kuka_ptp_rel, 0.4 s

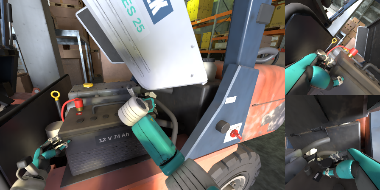R joints 75 10 -28 77 -26 -86 121, 561 -177 207, 92 0 -38, 2 -100 4, 22, tips 7 18 84, 15 49 85, 2 50 86, -8 70 80, -18 68 68. L joints 40 25 -25 107 -8 -33 133, 500 94 150, 67 -74 9, -74 -67 1, 27, tips 10 -13 82, 14 -49 82, 3 -52 83, -8 -50 81, -18 -46 72. Torso joints 156. Head -20 20. Camera 165 -30 392, 88 -32 -35, -34 -94 0

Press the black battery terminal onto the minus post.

R: PTP_REL {A1 3.58, A2 -1.50, A3 -0.07, A4 -7.74, A5 -1.80, A6 11.68, A7 5.74}
R: GRIP(7.3)
L: PTP_REL {A1 -0.08, A2 0.07, A3 0.05, A4 0.11, A5 0.02, A6 0.00, A7 0.02}
L: GRIP(13.0)
